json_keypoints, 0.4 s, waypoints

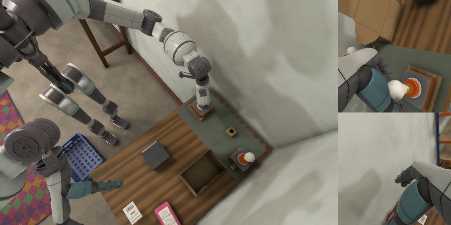R 661 -308 538, 76 19 -62, 7 -98 -21, 119, tips 21 -14 152, 30 130 154, 6 130 155. L 733 323 145, 13 40 -91, -59 77 26, 36, tips 21 -19 153, 21 -96 155, 9 -55 88. Base. Camera 779 -163 1083, -18 31 -93, 87 50 0
{"right": {"points": [569.7, -330.7, 611.5, 656.2, -240.1, 552.1, 666.5, -375.7, 522.9], "thumb": [21.3, -13.6, 151.9], "index": [29.9, 129.6, 153.6], "middle": [5.8, 130.2, 154.5]}, "left": {"points": [717.1, 274.8, 253.4, 716.6, 344.4, 151.8, 749.2, 301.4, 137.5], "thumb": [21.5, -19.3, 153.5], "index": [21.2, -96.0, 154.5], "middle": [8.9, -55.0, 88.2]}, "base": [0.0, 0.0, 0.000]}

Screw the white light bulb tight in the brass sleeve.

{"right": {"points": [569.6, -330.5, 612.7, 656.1, -239.8, 553.4, 666.6, -375.3, 524.3], "thumb": [21.2, -13.5, 151.9]}, "left": {"points": [763.9, 302.4, 261.4, 710.8, 330.3, 153.8, 763.6, 321.6, 139.7], "thumb": [21.5, -19.6, 153.5], "index": [21.1, -96.2, 154.6], "middle": [8.9, -54.8, 92.5]}, "base": [0.1, 0.0, 0.000]}
